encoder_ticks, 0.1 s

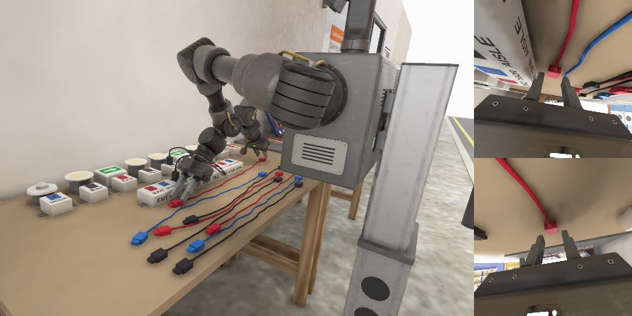R joints 104 14 -148 103 -77 -4 82, 496 -407 36, 2 -68 -73, 100 3 1, 34. L joints 104 -15 -141 101 -76 16 101, 448 192 32, 4 68 -73, -100 5 0, 34. Torso joints 745. Base. Camera -130 756 400, 53 -80 -28, -82 -57 7
3231,2210,366,3217,1169,2001,2976,34,3228,1873,438,3199,1184,2229,3202,34,745,0,0,2048

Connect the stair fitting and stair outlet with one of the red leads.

3208,2208,366,3201,1173,1991,2975,34,3206,1869,429,3184,1186,2216,3204,34,746,0,0,2048
